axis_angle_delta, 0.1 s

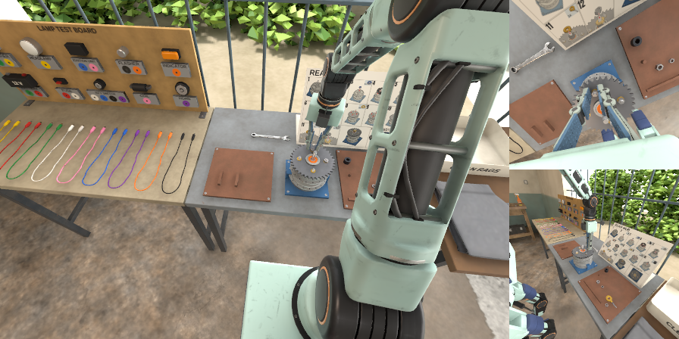R 519 -7 135, 0 0 -100, -22 -98 0, 17. Base. Camera -8 143 710, 57 6 -82, 11 -99 0

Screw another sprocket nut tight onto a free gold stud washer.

position: 0.0 0.3 0.0; rotation: 0.00 -0.01 1.00 28.1
base: 0.0 0.0 0.0
